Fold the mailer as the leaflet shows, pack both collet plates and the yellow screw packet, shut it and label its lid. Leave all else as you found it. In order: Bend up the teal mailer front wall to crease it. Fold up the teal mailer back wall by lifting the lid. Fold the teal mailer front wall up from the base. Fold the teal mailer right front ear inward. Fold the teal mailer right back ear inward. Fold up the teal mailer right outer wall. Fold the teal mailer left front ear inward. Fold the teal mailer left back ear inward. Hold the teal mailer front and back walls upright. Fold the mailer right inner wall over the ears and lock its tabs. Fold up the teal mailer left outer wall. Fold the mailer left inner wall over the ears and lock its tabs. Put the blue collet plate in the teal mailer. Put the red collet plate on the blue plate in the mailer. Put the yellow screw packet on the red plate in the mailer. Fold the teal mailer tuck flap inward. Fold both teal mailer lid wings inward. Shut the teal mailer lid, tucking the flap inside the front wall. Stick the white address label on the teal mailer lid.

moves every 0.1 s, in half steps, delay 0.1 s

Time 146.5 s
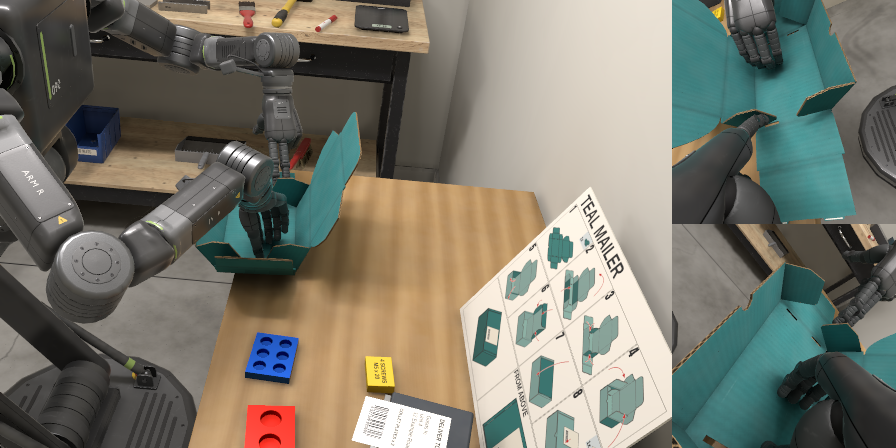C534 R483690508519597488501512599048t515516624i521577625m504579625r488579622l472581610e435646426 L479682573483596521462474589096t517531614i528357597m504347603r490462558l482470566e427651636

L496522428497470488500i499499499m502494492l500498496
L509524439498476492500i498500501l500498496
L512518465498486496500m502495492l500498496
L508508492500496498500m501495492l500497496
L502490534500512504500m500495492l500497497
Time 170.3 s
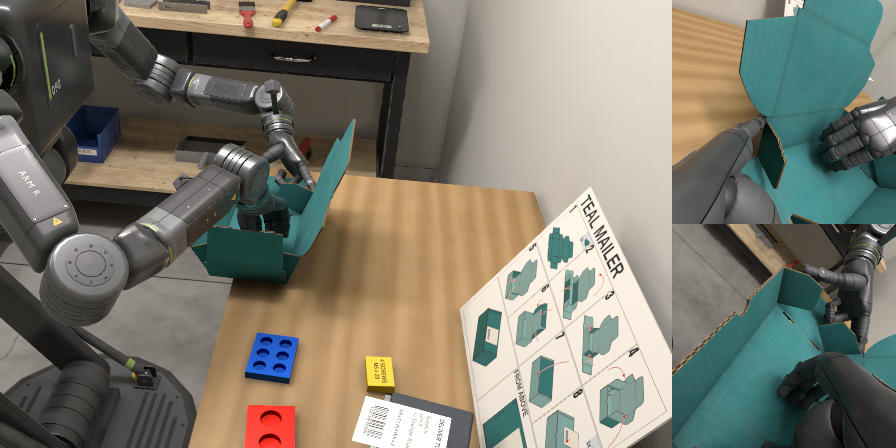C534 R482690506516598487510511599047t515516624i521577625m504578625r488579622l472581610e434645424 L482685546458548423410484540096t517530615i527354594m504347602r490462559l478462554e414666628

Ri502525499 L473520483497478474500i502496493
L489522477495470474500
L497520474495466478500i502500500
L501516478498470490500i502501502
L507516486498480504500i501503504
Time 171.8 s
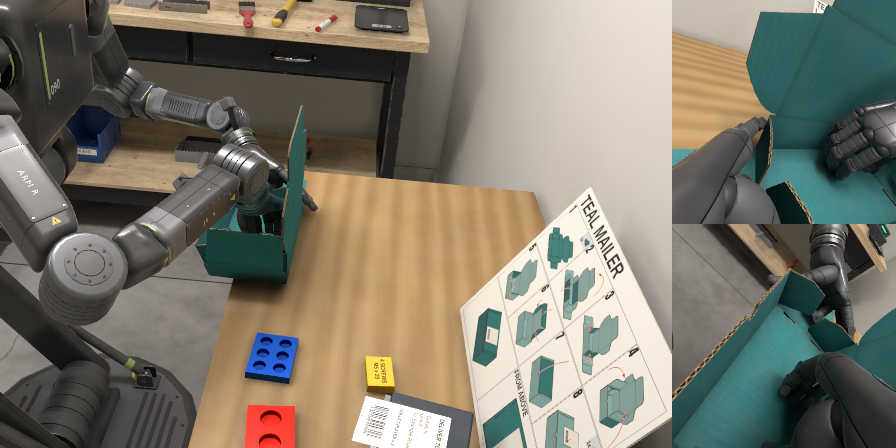C534 R482690506516598487510511599047t515516624i521578625m504578625r488579622l472581610e434645424 L479690541490552415401500512096t516531614i526359600m504354609r490462559l479462554e393673625

Li506502502m500507505l499500501
Ri503524500 L502512494i504505505l500500502
Li503504503l501501503
Ri503523500 Li501500500l502500504
hold
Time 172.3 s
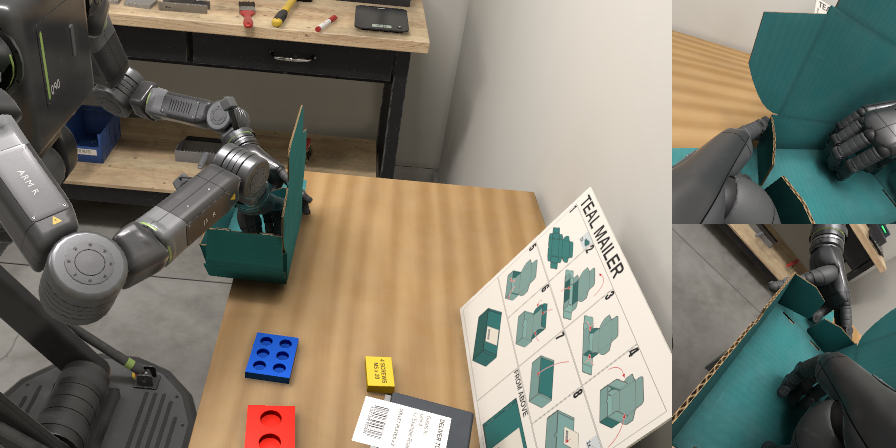C534 R482690506516598487510511599047t515516624i521577625m504578625r488579622l472581610e434645424 L479690541490551415401499511096t516526617i528359600m504360614r490462559l480463554e393673625

Ri502524499
Lt502499501i499500500l499499499
Li498499499l498499499
Li499498497l497499499
Ri502525499 Li500497496l498499500
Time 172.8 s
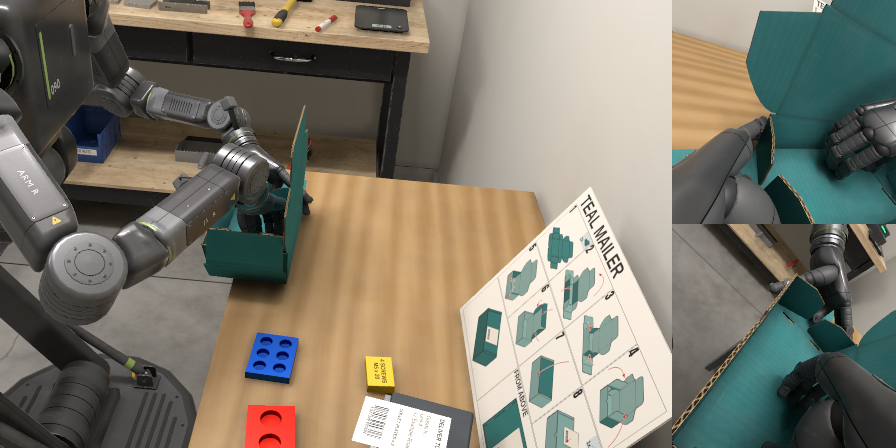C534 R482690506516598487510511599047t515516624i521577625m504578625r488579622l472581610e434645424 L479690541489552415401500512096t516524618i525356597m504360614r490462559l479462553e394673625

Li501497496
Li503496494l501500502
Li501503504l501501502
R498524500i503526498 L504512494i501505505l502501503
R500508508496500504500 Li501505506m501502502l502501504
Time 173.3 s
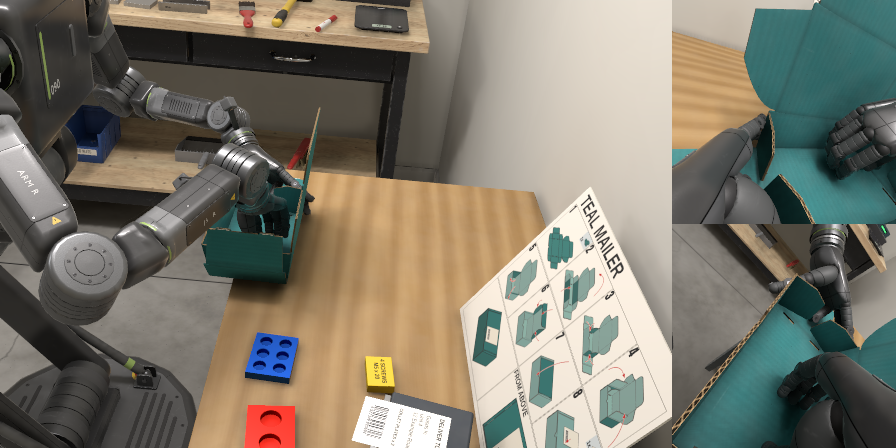C534 R482690506516598487510512599047t515516624i521577625m504578625r488579622l472581610e434645424 L479690541490552415401500512096t516525618i526356597m504360613r490462559l480462554e394673625

R503488514500500504500 L504512494i502504504m501503502l502500504
R503462512 L502512494496502504500i503501501m501501501
R504432500500500500500i500501500 Li503499499l500498504
R497406484504498502500i498482502 L500514494i504496495m500499499l499497504
R493396470510498506500i498478502 Li500501501l498499500
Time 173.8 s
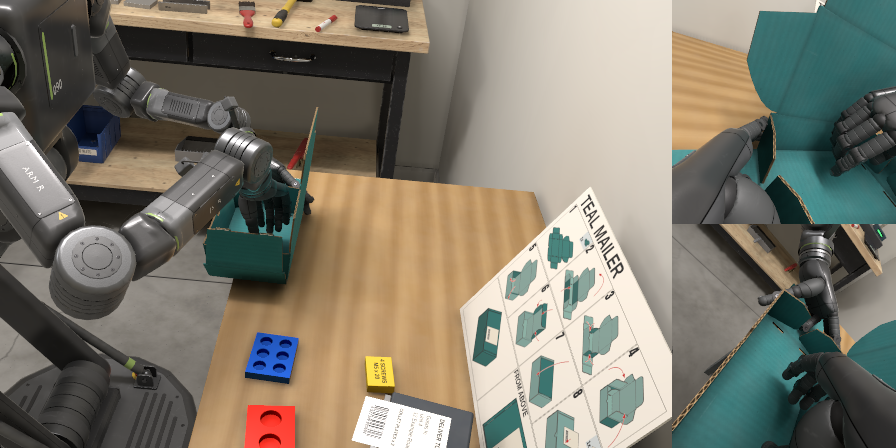C534 R482680507514598488509510599057t515516624i523596625m504578625r488579622l472581610e437642423 L480690541490552415401500511096t515525618i527356597m505361614r491462560l481463554e393673625

R488390455518498509500i498482501 Li498502502m499499499l497499500
R487398437523498511500 Lt501497502i496504505
R483420409531496511500 Lt501496502i496506506l498499501
R482448387537496510500 Lt500496502i497508508l499499502
R482478371543498510500 Lt500498501i499507507m500501501l501499503
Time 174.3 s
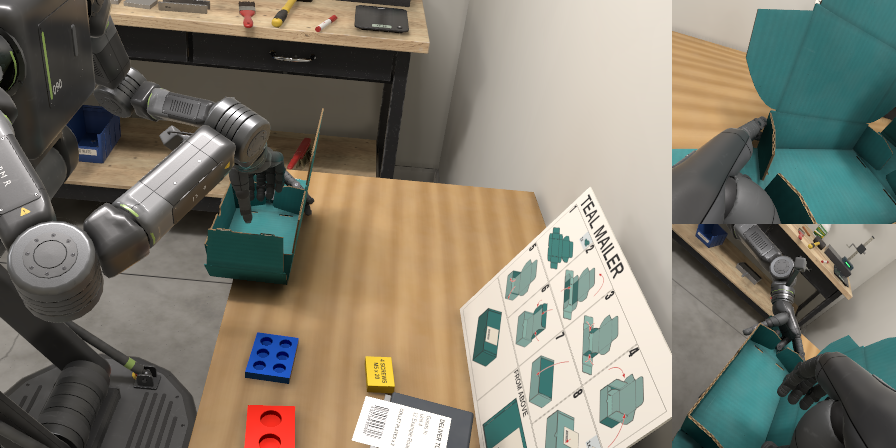C534 R478659494508599506507493600048t514515624i521579626m504578625r488579622l472581610e431635413 L480690541490552415401500512096t516522619i524358599m504360613r490462558l479462553e394673625

R483500369547498510500 Li502508507l502499505
R486518377550498506500
R489532390552498503500
R492546414552500501500e435518487
R497558438552500499500e460536506
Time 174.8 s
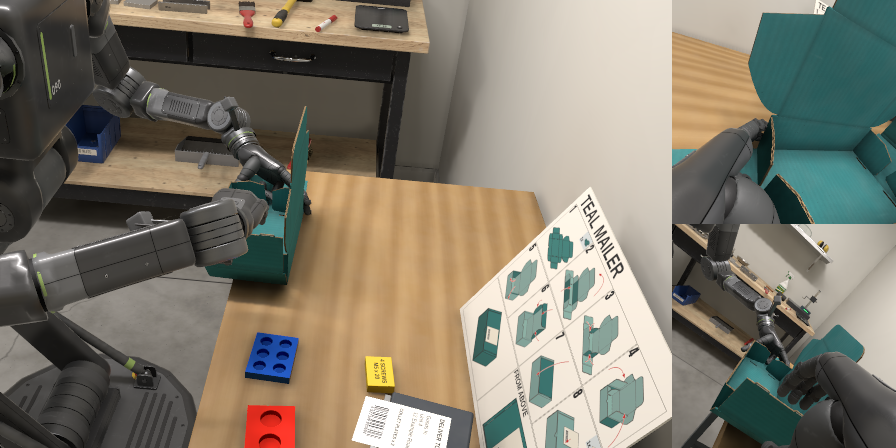C534 R474661465503588548506452587048t514515624i521578626m504578625r488579622l472581610e402634398 L480690541490552415401500511096t515522619i523363603m504361614r491462560l480462555e394673625

R499572470552500497500e479560523
R502582496550500498500e496578540
R503578530538498498500e506576546
R506562548526498499500
R506536540
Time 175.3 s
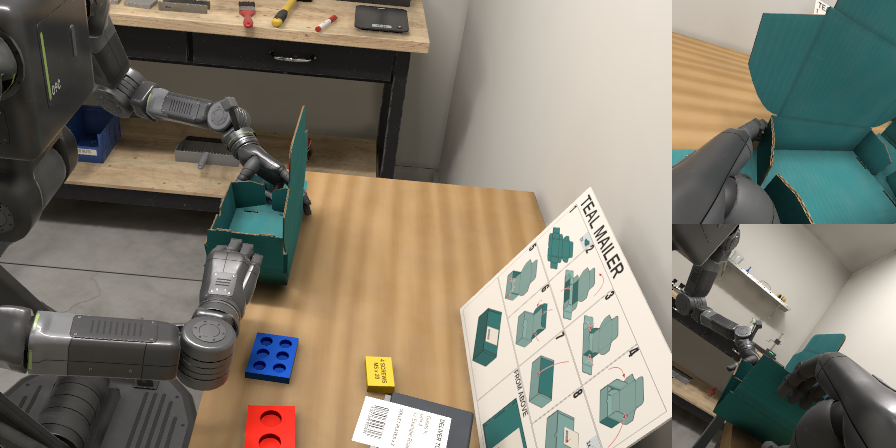C534 R473677467504565576505424565048t514515624i521578626m504578625r488579622l472581610e400649406 L480690541490552415401500511096t515523619i523363604m504361614r491462560l480462555e394673625

R505514520
hold
hold
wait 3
R504498500
hold
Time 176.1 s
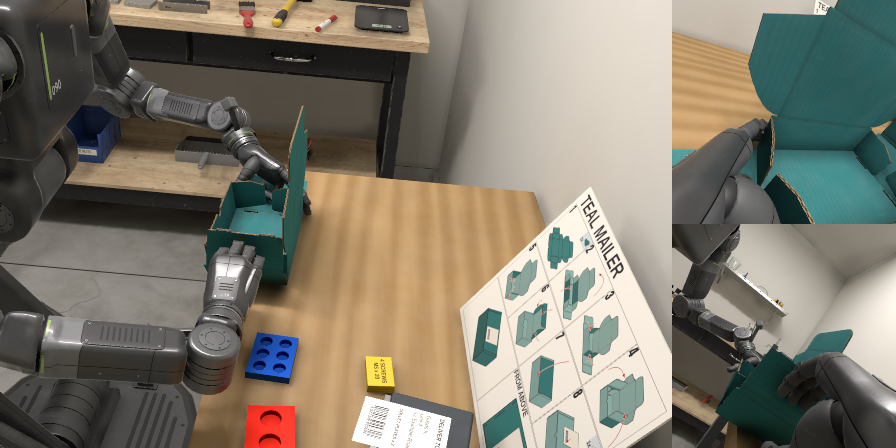C534 R474679469504564577505423564048t514515624i521578626m504578625r488579622l472581610e401651407 L480690541490552415401500511096t515523619i523363604m504361614r491462560l480462555e394673625

hold
R504500500
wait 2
R505494516
R506484540500502500500
R507482558502502500500
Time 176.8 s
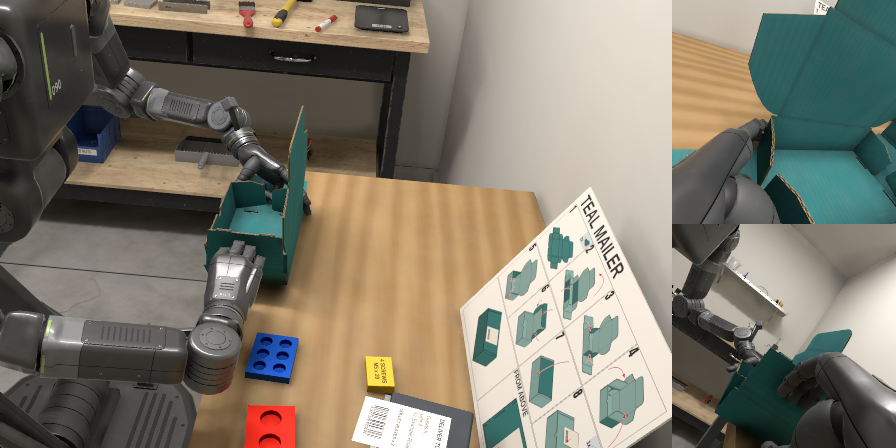C534 R474679469504564577505423564048t514515624i521578626m504578625r488579622l472581610e401651407 L480690541490552415401500511096t515523619i523363604m504361614r491462560l480462555e394673625

R507486562
R509496558504500500500
R509504556504500500500e513516517
R509508552i500500499e513514517
R506510550498500500500e513510513
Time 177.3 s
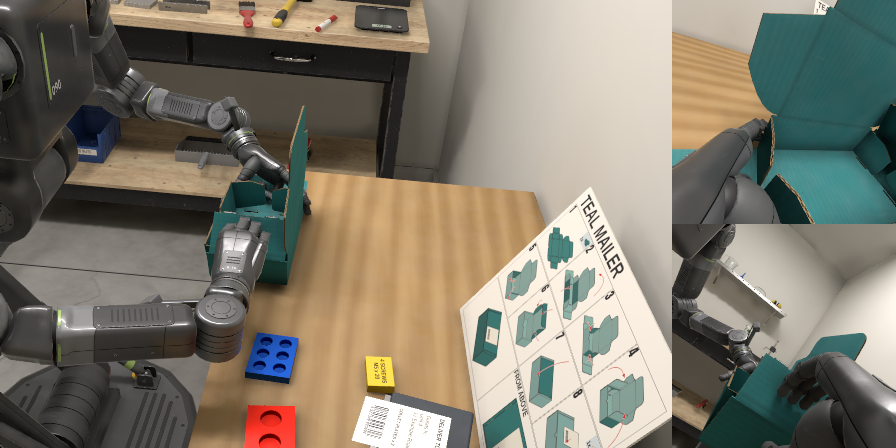C534 R475676484505562578505422562048t514515624i521578626m504578625r488579622l472581610e404655411 L480690541490552415401500511096t515523619i523363603m504361614r491462560l480462555e394673625

R506512546486500501500
R506516542470500503500
R506518532458500504500
R505520526450500504500
R503524520448500505500 Li504497497l499501500
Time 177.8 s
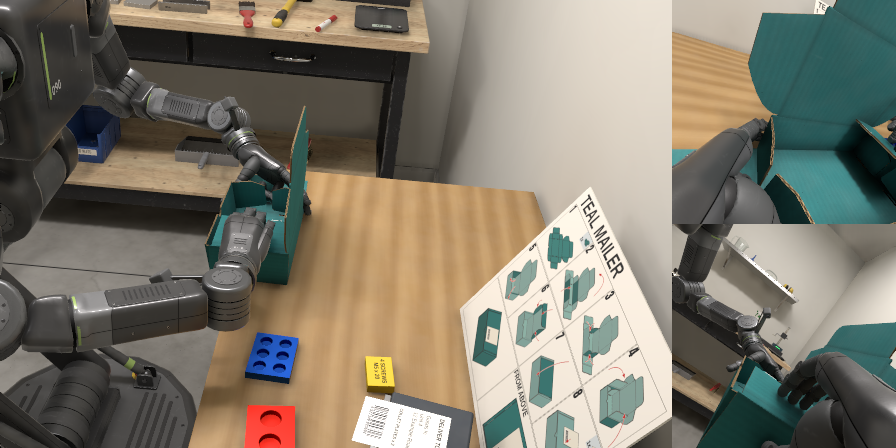C534 R476680493504576565506435576048t515516624i521578625m504578625r488579622l472581610e409651410 L480690541490552415401500511096t515522619i523363603m504361614r491462560l480462555e394673625

R505526518448500505500i500500501 Li506497498l498501499
R505524512458502504500 Lt501497502i508498499l498502499
R504514506t501500501 Lt501496502i506500500
Lt500495502i503502502l500500501
Li499502502l501499502
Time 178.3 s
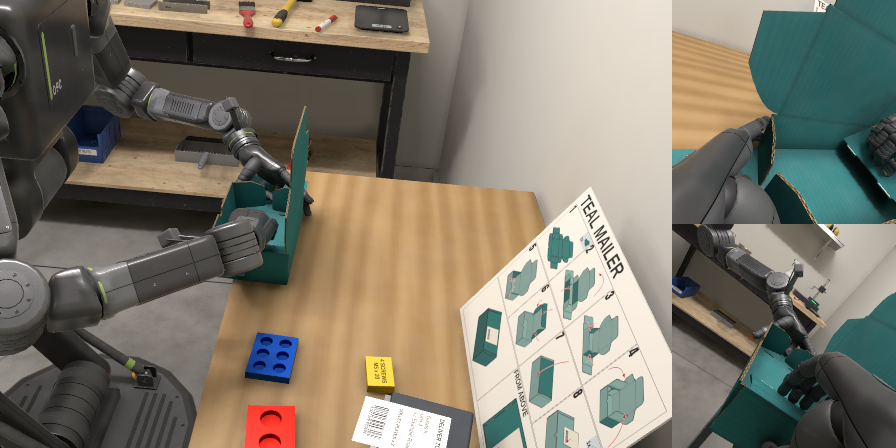C534 R477685495502592538508462592049t515515624i521579626m504579625r488579622l472581610e415646409 L480690541489552415401500512096t516520620i529359600m504361614r490462559l479463553e394673625

hold
R502502502498500500500t500507499i500496499m500498500r500496500l500498500
R502508504486498503500t500508499i500495499r500495500l500495500
R502514508472498503500t500508499m500497500r500495500l500494500e532480506
R504518506466498504500i500496500m500497500r500496500e538478508
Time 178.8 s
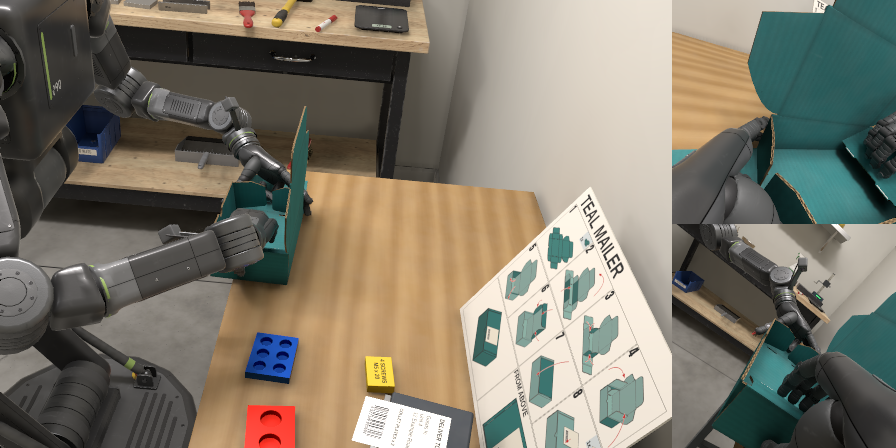C534 R477686495501595530508470595044t515517624i521576625m504577625r488575622l472576610e418644410 L480690541489552415401500512096t515521619i528360601m504361614r490462559l480463554e394673625

R502520504466500504500r500498499e534480508
R502518502470500503500t500508499i500497500m500497499l500498500
R502514500474500501500t501508499i500496500m500497500r500498499l500498500
R502510498478500501500t501509498i500495499m500496499r500499500l500497500
R502508496482500501500t501510499i500494500
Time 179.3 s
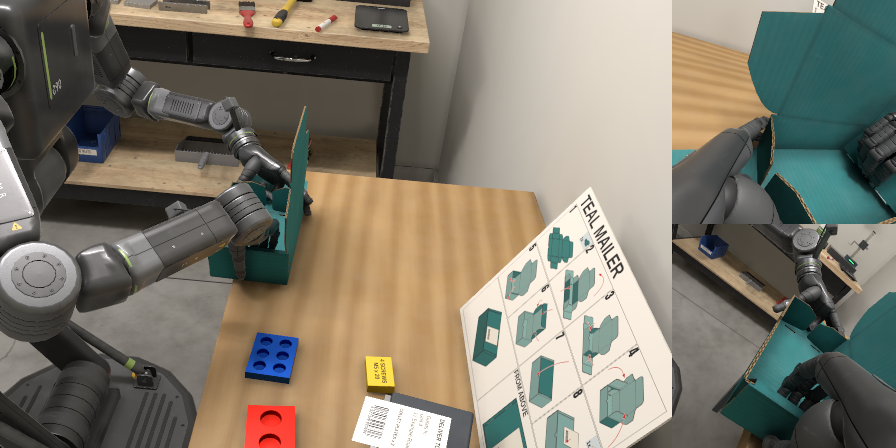C534 R477690494499600507508493599035t515523624i521573625m504573625r488572621l472573610e424641412 L480690541489552415401500512096t515521619i528360601m504361614r490462559l480463554e394673625

R502506496488500503500t500510498i500494499m500496499l500498500
R502504494492500502500t501510498i500494499r500499500l501498500
R502502494t501510498i500493499m500497500l501497500
R502500494t501510498i500493499m500497500
R502500494t501511498i500493499m500497500r500499500l500498500
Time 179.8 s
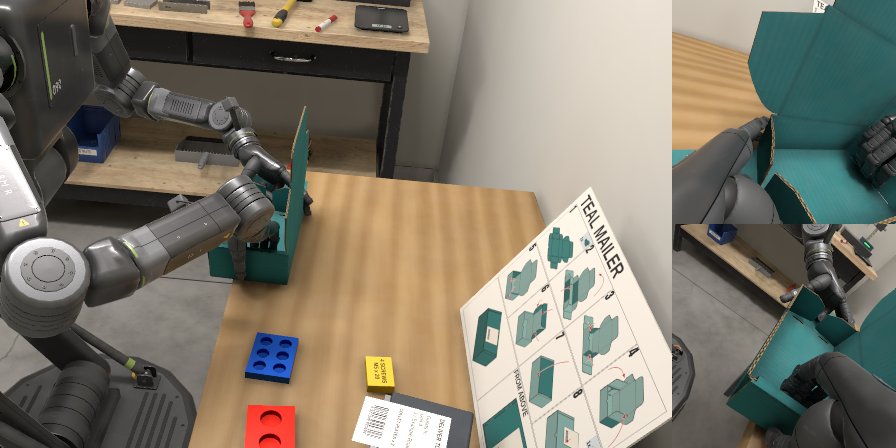C534 R477690492498600500508500600023t516530623i521567625m504569624r488571621l473569610e426640412 L480690541489552415401500512096t515521620i528360601m504361614r490462559l480463554e394673625

R500500494t501511498i500493499m500497500r500498500l500498500
R500500492t501512497i500491498m500496500l500497500
R500500492t501513497i499489497m500495499r500498500
Rt501513496i499486496m500493498r500498500l500497500
R502502494500500500500t501513496i499486496m500492498
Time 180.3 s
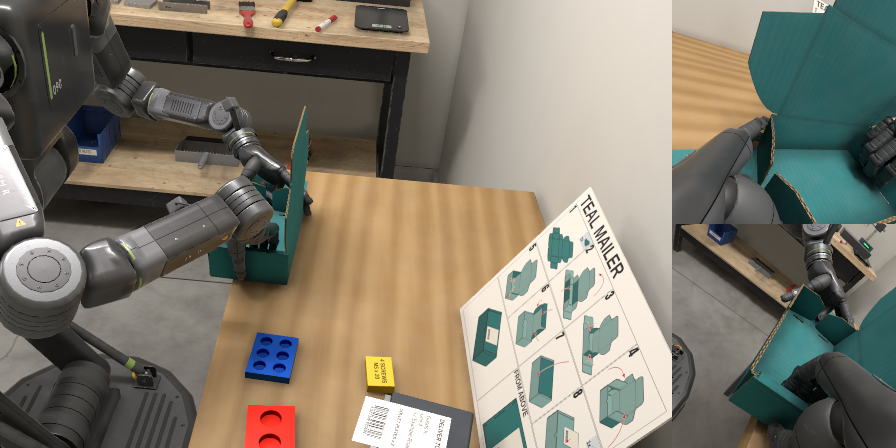C534 R476690491498600501508499600017t515534623i521566625m504567625r488569621l473566610e425640411 L480690541489552415401500512096t515521620i528360601m504361614r490462559l480463554e394673625

Rt501514495i500486496r500498500l500498500
Rt502515495i500487496m501494498r500498500l500498500
Rt502516494i500487496m501494498r500498500
Rt502516494r500498500l500498500
Rt502516494i499489497m500495499r500497499
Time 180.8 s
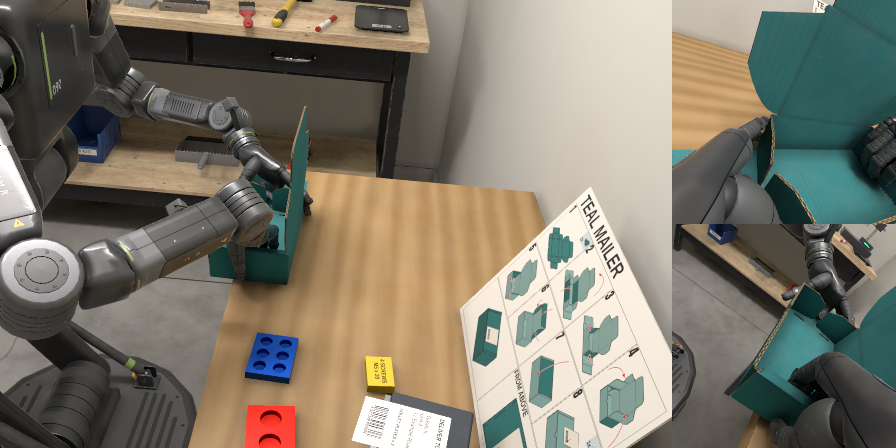C534 R476691490498600500508500600005t515539621i521559623m505560623r488566621l473563610e425640411 L480690541489552415401500512096t515521620i528360601m504361614r490462559l480463554e394673625

Rt502517494i499490497l500498500
Rt502518493i499488496m500496499r500498500
Rt502520492i500487495m500495499r500499500l500498500
Rt502519492r500499500l500498500
R502498504500502500500t501509497i500494498m500498499l500499500
R500498504500504498500t500499500i499500500m500501500r500501500l500501500
R500478504500504498500i499501500r500502500l500503500
